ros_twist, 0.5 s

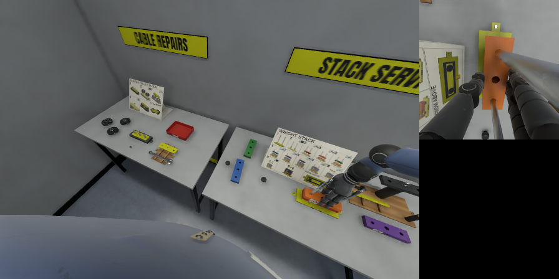R 663 -433 93, -6 2 -100, -100 -1 6, 50, tips 0 -21 189, 15 52 191, -15 51 191. Base. Camera 131 24 892, 59 29 -75, 43 -90 -1

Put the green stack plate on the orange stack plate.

twist: {linear: {x: -0.003, y: 0.000, z: 0.002}, angular: {x: 0.00, y: 0.00, z: 0.00}}
gripper: {position: 0.152}
thumb: {thumb_x: 0.000, thumb_y: -0.167, thumb_z: -0.025}
index: {index_x: 0.000, index_y: 0.078, index_z: -0.025}
middle: {middle_x: 0.000, middle_y: 0.083, middle_z: -0.026}
cmd_vel: {linear: {x: 0.000, y: 0.000}, angular: {z: 0.000}}
